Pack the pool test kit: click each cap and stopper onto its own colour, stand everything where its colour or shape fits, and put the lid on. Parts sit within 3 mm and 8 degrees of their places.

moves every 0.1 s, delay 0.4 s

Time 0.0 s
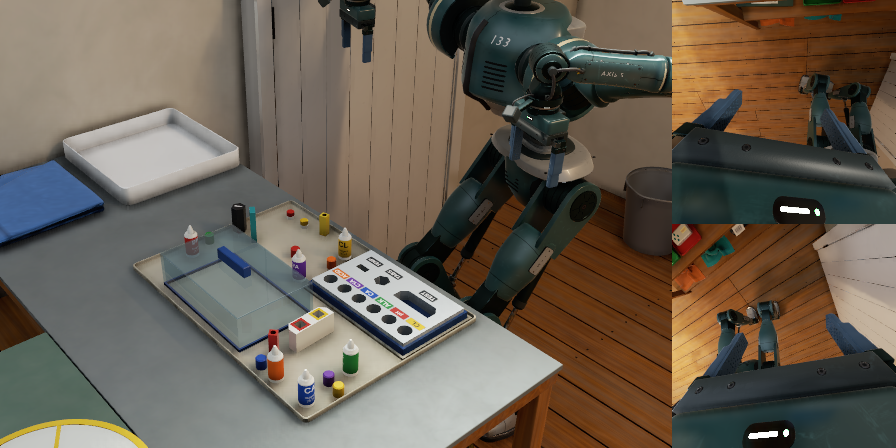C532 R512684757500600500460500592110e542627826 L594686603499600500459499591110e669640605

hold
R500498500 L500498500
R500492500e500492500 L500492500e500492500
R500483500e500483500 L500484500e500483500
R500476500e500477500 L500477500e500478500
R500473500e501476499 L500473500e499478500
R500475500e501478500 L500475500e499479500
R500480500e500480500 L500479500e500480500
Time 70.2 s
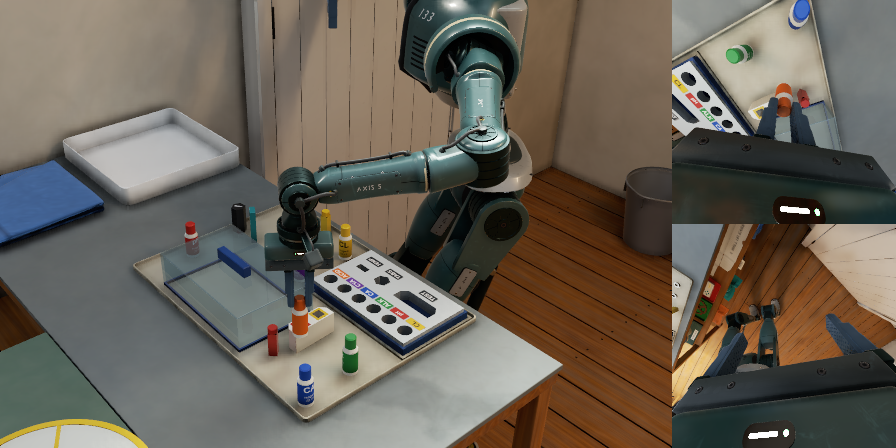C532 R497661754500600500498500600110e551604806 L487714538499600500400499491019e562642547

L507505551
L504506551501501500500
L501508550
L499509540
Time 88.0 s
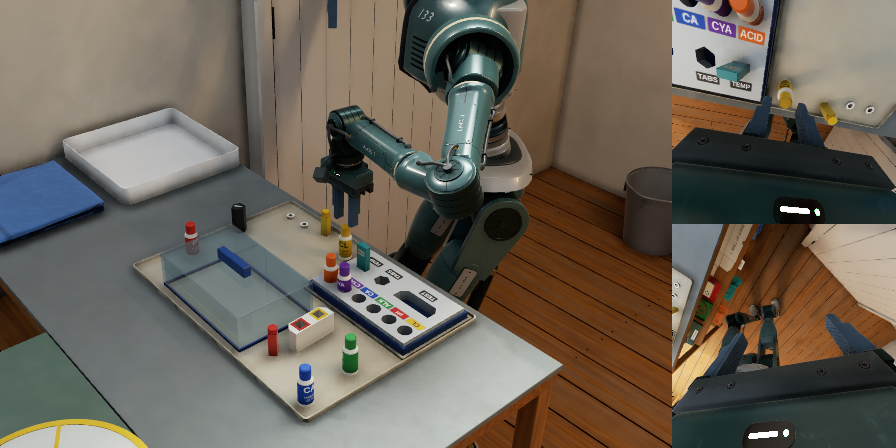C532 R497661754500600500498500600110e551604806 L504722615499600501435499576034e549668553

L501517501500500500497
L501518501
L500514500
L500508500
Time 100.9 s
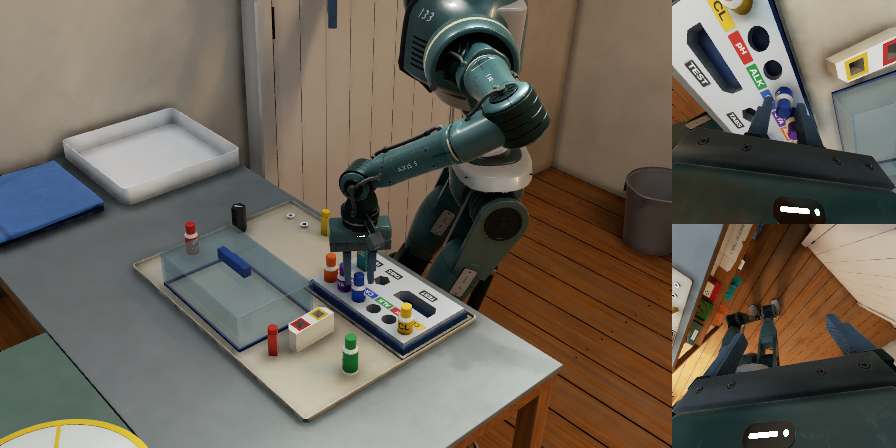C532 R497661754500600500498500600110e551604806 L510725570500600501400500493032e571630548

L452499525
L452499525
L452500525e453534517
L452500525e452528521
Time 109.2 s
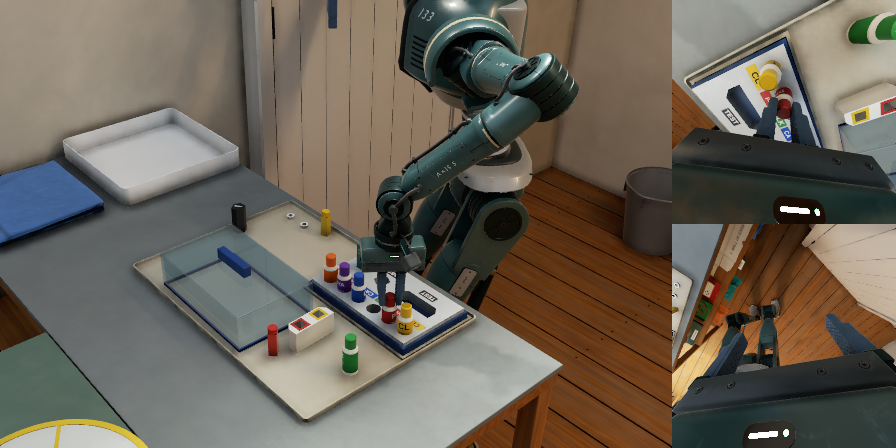C532 R497661754500600500498500600110e551604806 L524728554499600500400499493022e580621551

L500483500
L495477493501500500500
L488481481
L481489470
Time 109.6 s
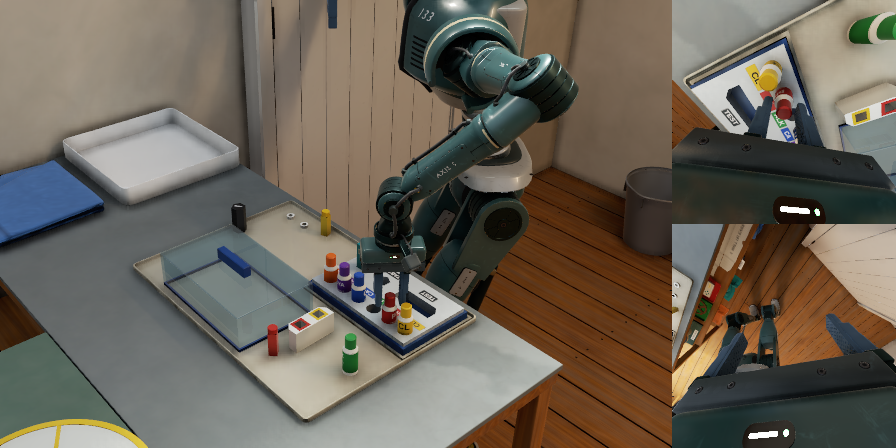C532 R497661754500600500498500600110e551604806 L524729554499600500400499493032e580622551

L477495465
L477499464
L477501464
L479502466
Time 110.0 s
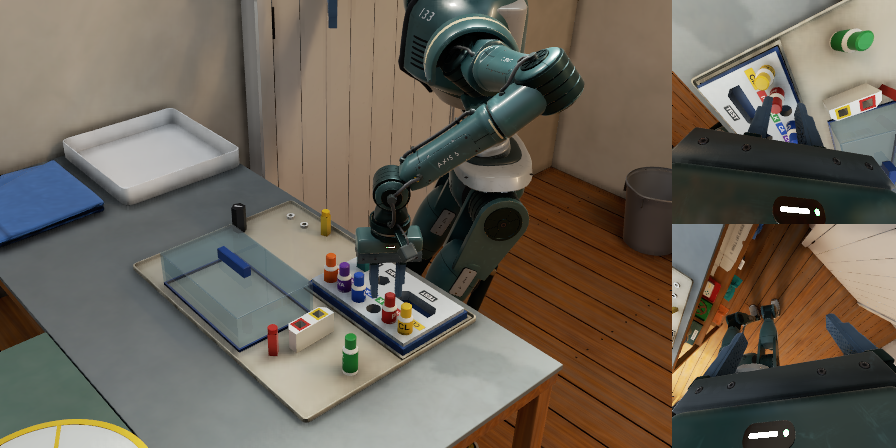C532 R497661754500600500498500600110e551604806 L519720547499600501400499493032e581621551

L482504471499500500500
L487505479
L492505488
L496503494
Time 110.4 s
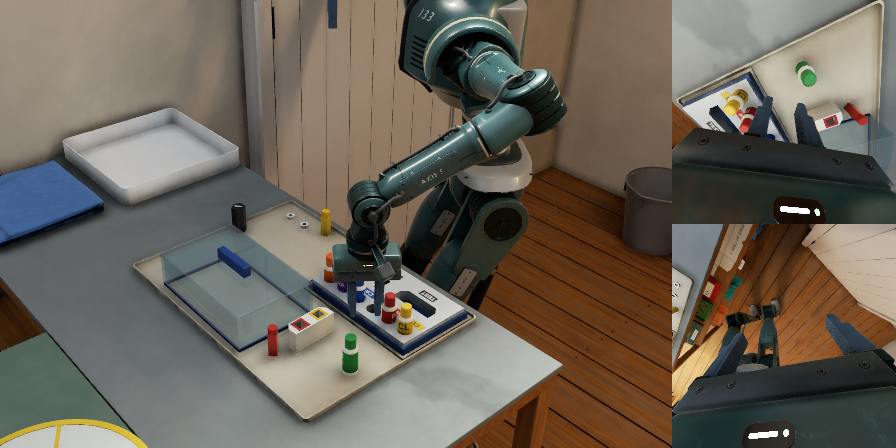C532 R497661754500600500498500600110e551604806 L509720532500600501400500493032e574629548

hold
hold
hold
L500509500
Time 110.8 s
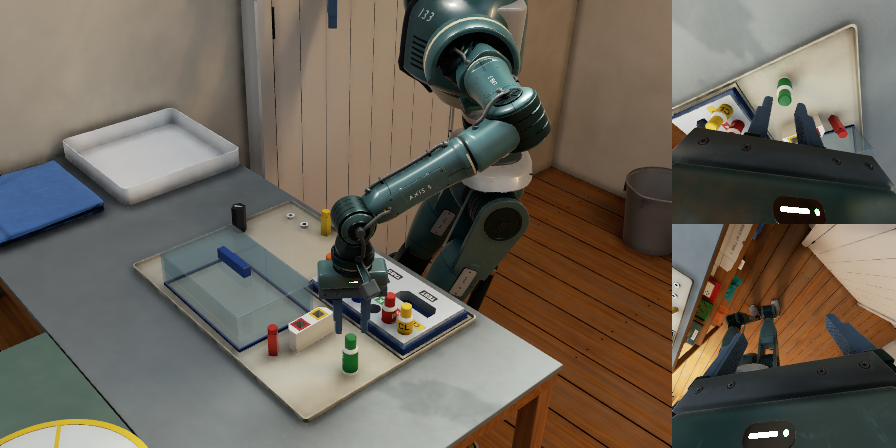C532 R497661754500600500498500600110e551604806 L505722526500600501400500493032e570634547

L500516500
L501518500
L501515500
hold
L500503500
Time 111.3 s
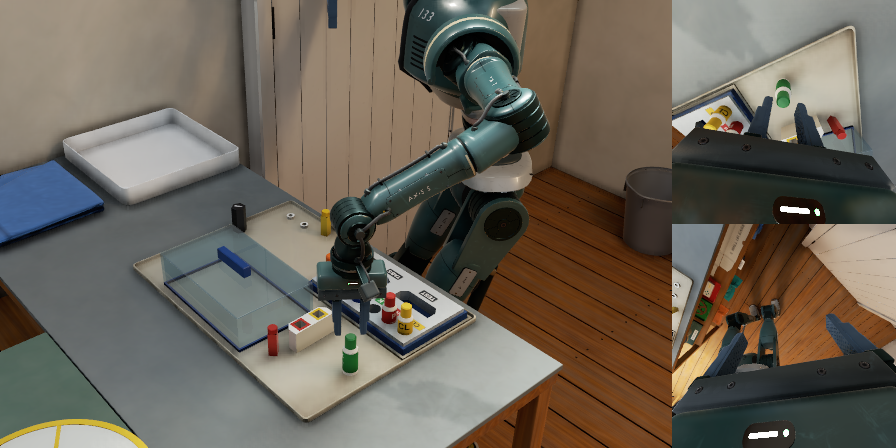C532 R497661754500600500498500600110e551604806 L505725526500600500400500493032e569635547

hold
L500500500
L500500500500500500468
hold
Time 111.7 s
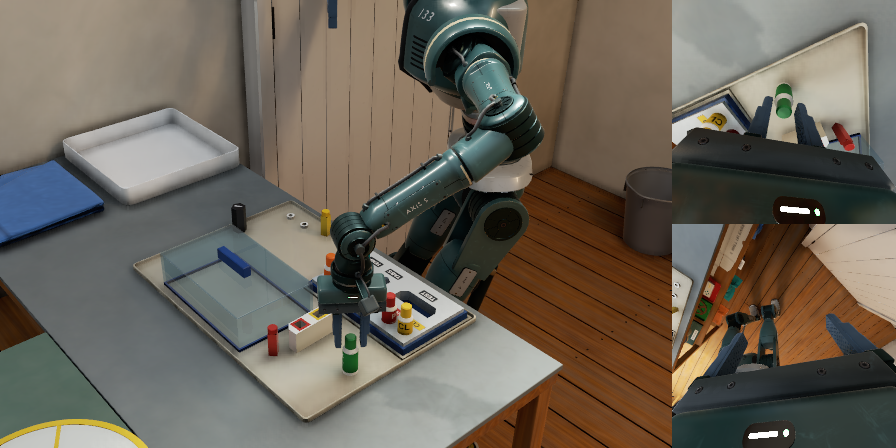C532 R497661754500600500498500600110e551604806 L505730526500600500400500493032e568637547

hold
hold
L500498501
L499486503
L498472508
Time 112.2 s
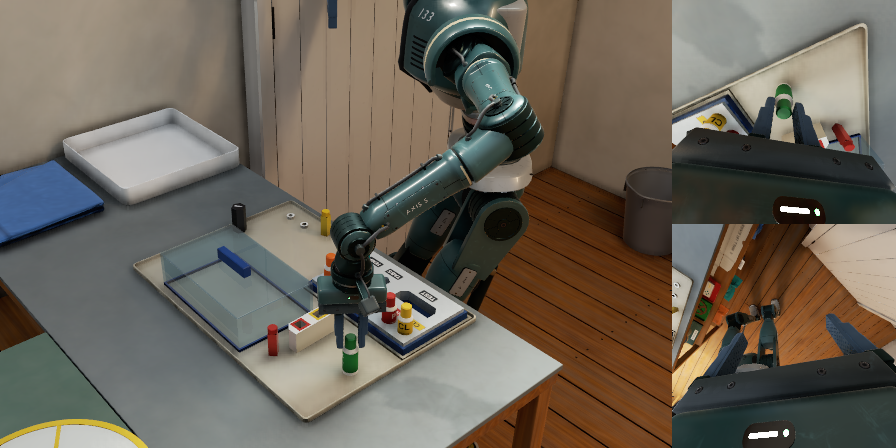C532 R497661754500600500498500600110e551604806 L506730526500600500400500493020e568637547

L496465521
L495465535
L498471544e513490503
L504478547
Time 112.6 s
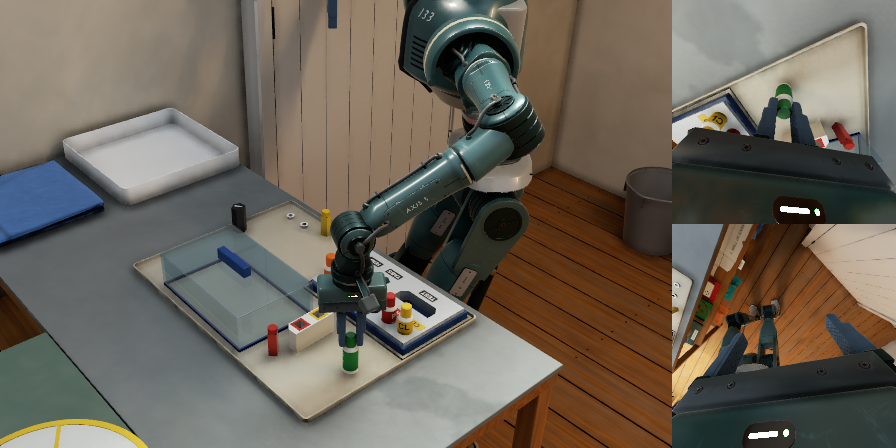C532 R497661754500600500498500600110e551604806 L505726527500600500400500493019e570634547

L515485548
L523491546
L527504539
L525516530
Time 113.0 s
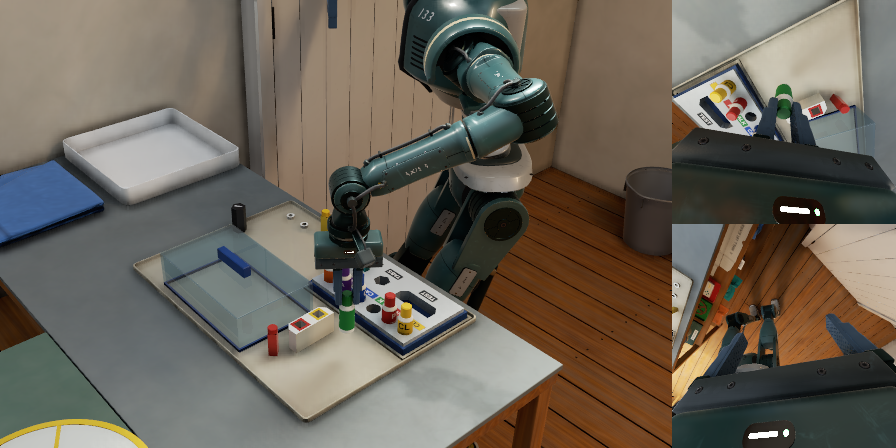C532 R497661754500600500498500600110e551604806 L504712542499600500400499493019e576629549

L517524517
L507526507
L501520501
L500512500
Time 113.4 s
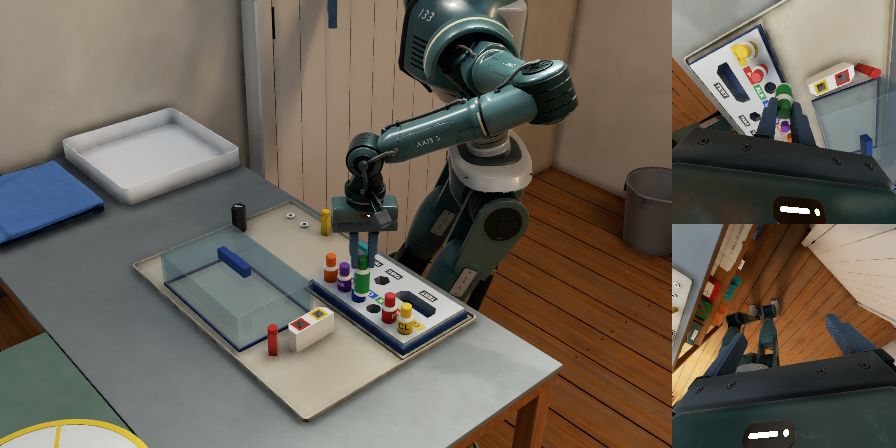C532 R497661754500600500498500600110e551604806 L514711559499600500400499493019e582621551

hold
L500501500
hold
hold
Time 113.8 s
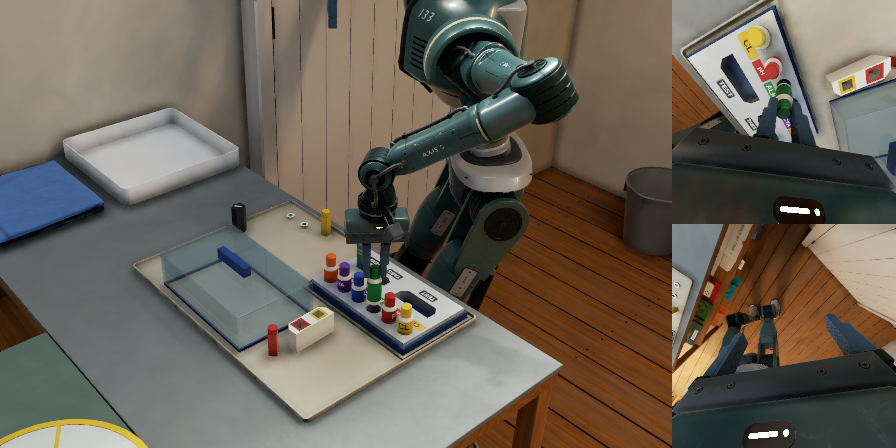C532 R497661754500600500498500600110e551604806 L517720562499600501400500493019e580623550

L500503500
L500506500
L500507500
L500507499
L500508499
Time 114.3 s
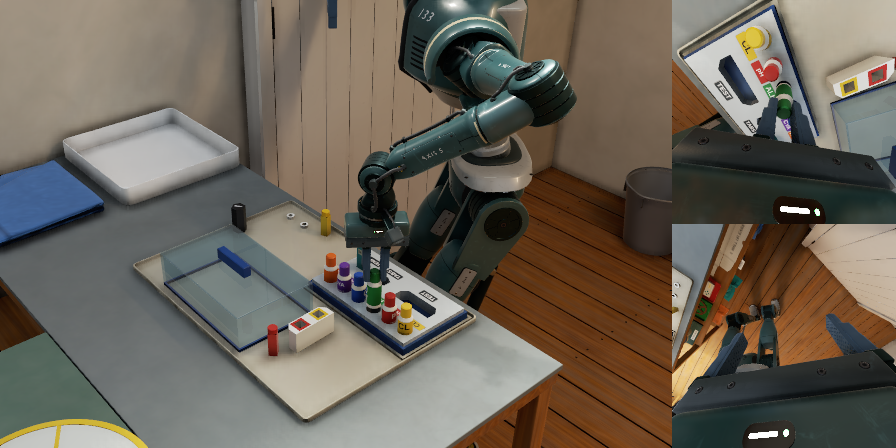C532 R497661754500600500498500600110e551604806 L517721562499600500400499493019e579623550

L500510500
L500512501
L501512500
L501507500
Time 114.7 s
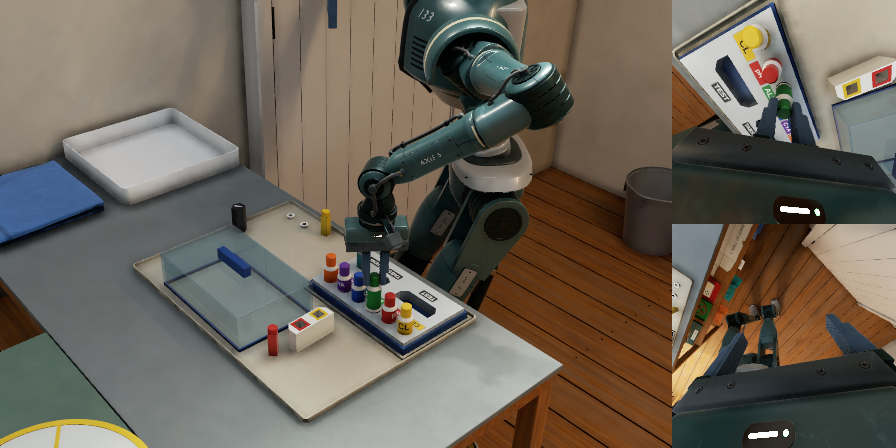C532 R497661754500600500498500600110e551604806 L517724562499600501400499493019e578625550

hold
hold
L500501500500500500525
hold
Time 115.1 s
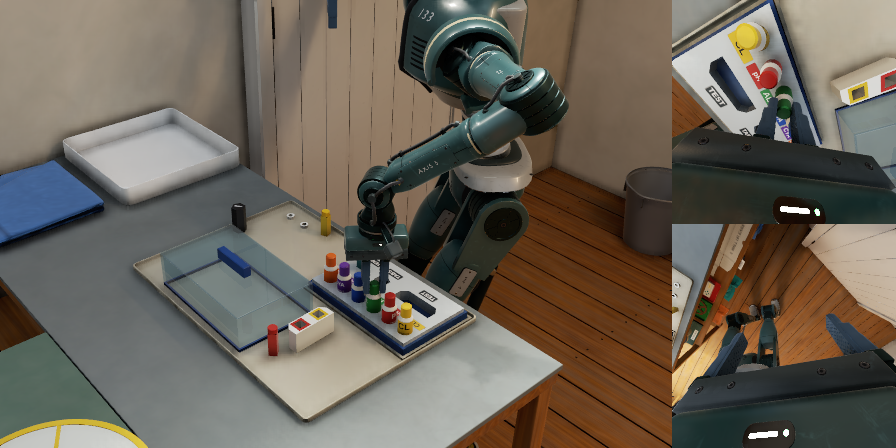C532 R497661754500600500498500600110e551604806 L517728562499600500400499493019e576627549

hold
hold
hold
hold
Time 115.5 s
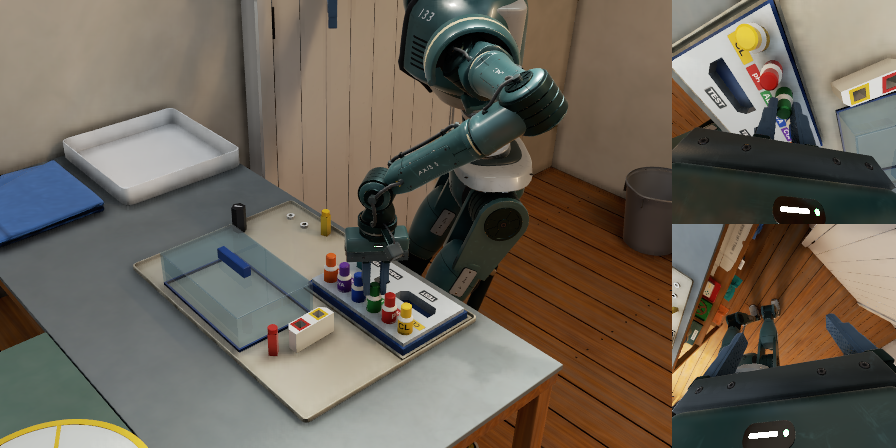C532 R497661754500600500498500600110e551604806 L517729562499600500400499493023e576627549

L499498500500501500500
L498486499500507500500
L495473498500514500500
L484468492500521500500
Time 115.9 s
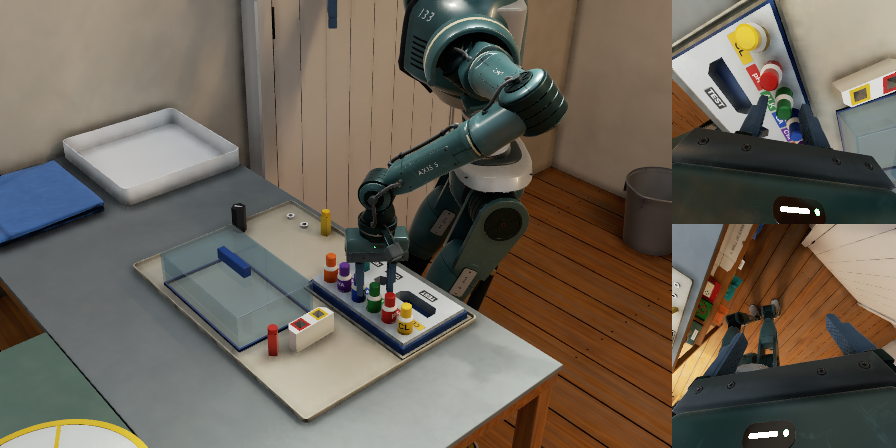C532 R497661754500600500498500600110e551604806 L517729562499600500400499493044e576627549

L471473486500526500500
L461489481500528499500
L455504478500529499500
L454518478500529500500
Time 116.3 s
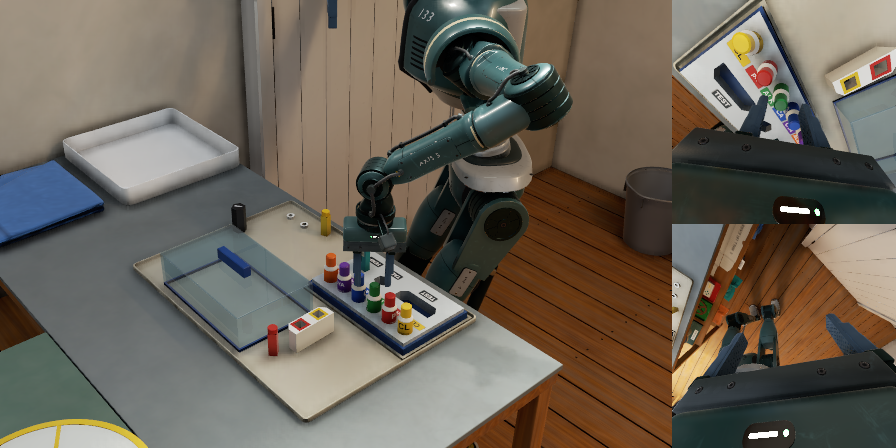C532 R497661754500600500498500600110e551604806 L514719561499600500401499512044e578624550

L458526480500528500500
L471528486500523500500
L483526491499518501500
L493518495499511501500
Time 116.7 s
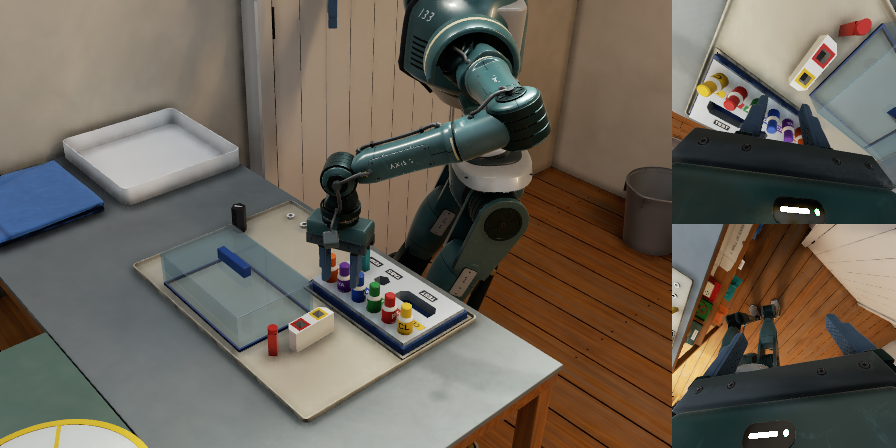C532 R497661754500600500498500600110e551604806 L499718554500600501411500546044e571633548

L498511499499506500500
hold
hold
L500500499
